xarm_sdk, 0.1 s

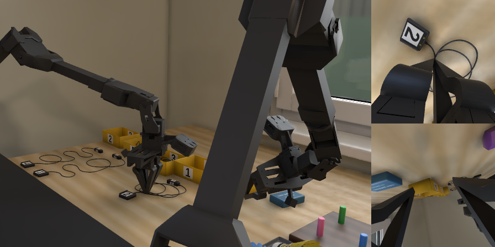R 487 -217 856, 10 76 -65, -99 15 3, 66. L 374 19 812, -1 0 -100, 88 47 -1, 1. Camera -180 -715 1190, 66 72 -23, 74 -67 3
right.set_servo_cartesian([487.2, -216.6, 856.0, 177.5, 49.6, -100.5])
right.set_gripper_position(850)
left.set_servo_cartesian([373.7, 19.3, 812.2, -179.5, -0.2, 118.1])
left.set_gripper_position(9)

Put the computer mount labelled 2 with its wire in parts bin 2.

right.set_servo_cartesian([487.2, -216.4, 855.9, 177.5, 49.5, -100.5])
left.set_servo_cartesian([368.5, 20.8, 817.6, -179.2, -1.8, 117.8])
left.set_gripper_position(0)
